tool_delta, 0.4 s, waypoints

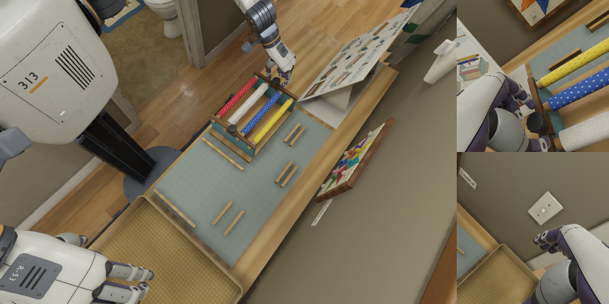R -178 366 -26, 0 100 0, 90 0 -44, 96, tips 15 -12 123, 21 106 124, 4 106 125, -13 107 122, -28 104 102. L 162 662 538, -1 100 0, -83 -1 56, 27, tips 15 -18 124, 15 -76 125, 7 -44 74, -10 -40 66, -21 -39 60. Base. Camera 802, -2 93 37, 100 2 0

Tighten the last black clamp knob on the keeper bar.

R500500500t500500500 L499499500500500427501t500500500i500500500m500500499r500500500l500500500 B500500500
